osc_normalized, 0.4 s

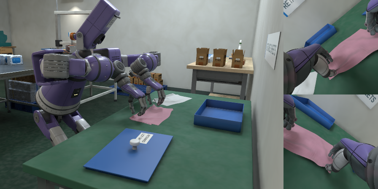R 524 -20 37, 5 1 -100, 99 16 5, 29, tips 15 25 124, 21 69 126, 4 69 125, -12 70 121. L 493 168 35, 5 1 -100, -99 -16 -5, 31, tips 15 -24 125, 21 -70 125, 4 -69 125, -12 -70 121. Base. Camera 1182 -864 386, -58 78 -24, 79 61 3

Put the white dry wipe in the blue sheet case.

[0.001, 0.001, 0.290, 0.000, 0.000, 0.000, 0.39, 0.000, 0.000, 0.000, 0.000, 0.000, 0.000, 0.000, 0.000, 0.000, 0.000, 0.000, 0.000, -0.001, -0.004, 0.290, 0.000, 0.000, 0.000, 0.35, 0.000, 0.000, 0.000, 0.000, 0.000, 0.000, 0.000, 0.000, 0.000, 0.000, 0.000, 0.000, 0.000, 0.000, 0.000]
